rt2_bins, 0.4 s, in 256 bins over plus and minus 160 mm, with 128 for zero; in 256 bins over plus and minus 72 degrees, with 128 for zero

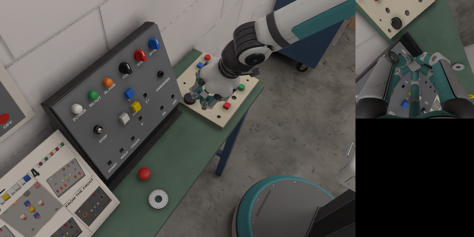R 556 194 200, 35 -1 -94, 2 100 0, 18, tips 0 -19 146, 17 -5 146, 9 14 146, -10 14 146, -16 -5 146. Base. Camera 341 665 831, 30 -47 -83, -82 -58 4

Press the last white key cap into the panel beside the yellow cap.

0 109 163 152 127 103 128 249 128 128 128 128 128 128 128 128 128 128 128 128 128 128 128 128 128 128
